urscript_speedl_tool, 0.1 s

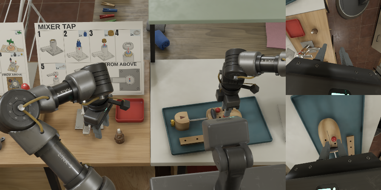R 273 1328 1066, 0 100 4, 14 4 -99, 24. L -162 1167 869, 1 100 -1, -38 0 -92, 42. Base. Camera 1409, -2 76 65, 100 3 0

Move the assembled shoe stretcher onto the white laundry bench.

speedl(in_tool([-0.124, -0.001, 0.008, 1.11, 0.04, 0.00]), a=5) # right
rq_move(199) # right
speedl(in_tool([0.000, 0.000, 0.000, 0.00, 0.00, 0.00]), a=5) # left
rq_move(157) # left
set_base([0.000, 0.000, 0.00])
